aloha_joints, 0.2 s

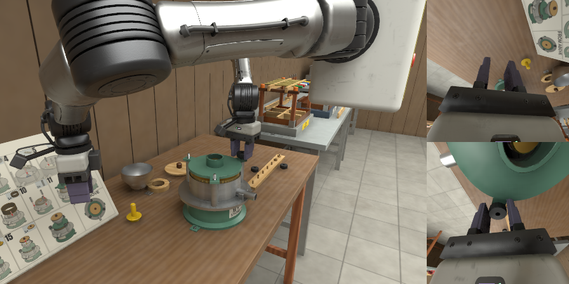R joints 93 -3 -125 117 75 -58 -144, 290 56 180, 1 0 -100, 100 -4 1, 34. L joints 83 71 -109 95 86 -65 71, 465 484 189, 0 0 -100, 73 -69 0, 30. Torso joints 433. Base. Camera -71 789 505, 50 -79 -34, -84 -54 1
[1.451, 1.243, -1.904, 1.652, 1.493, -1.128, 1.247, 0.31, 1.624, -0.057, -2.179, 2.040, 1.311, -1.008, -2.512, 0.36, 0.433, 0.000, 0.000, 0.000]

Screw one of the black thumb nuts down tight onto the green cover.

[1.451, 1.244, -1.904, 1.652, 1.493, -1.128, 1.246, 0.31, 1.624, -0.060, -2.178, 2.038, 1.311, -1.010, -2.510, 0.00, 0.433, 0.000, 0.000, 0.000]
